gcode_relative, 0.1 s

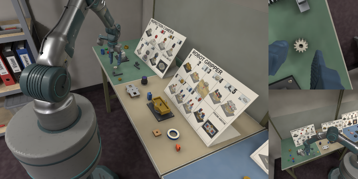R 429 505 50, -7 9 -99, -75 65 12, 42. Base. Camera 102 -575 706, 33 70 -63, 91 -42 0

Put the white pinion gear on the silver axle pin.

G91 G1 X0.0 Y-0.2 Z-0.8 A0.1 B0.2 C0.0 S42.2
